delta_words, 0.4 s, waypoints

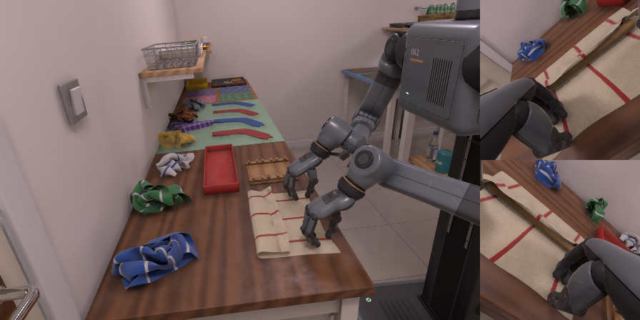R 153 509 846, 0 100 -1, -100 0 -7, 21, tips 17 28 123, 25 66 125, 6 66 125, -14 66 121. L 166 509 644, 0 100 -1, 100 0 7, 21, tips 17 -28 123, 25 -65 124, 6 -66 124, -14 -65 121. Base. Camera 1325, -3 41 91, 100 8 0

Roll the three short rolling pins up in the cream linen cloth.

R left 1 down 3 tipaway 0 close 10t500504500i500495500m500495500r500495500 L down 3 tipaway 0 close 21t502476492i499513496m500507498r500505500
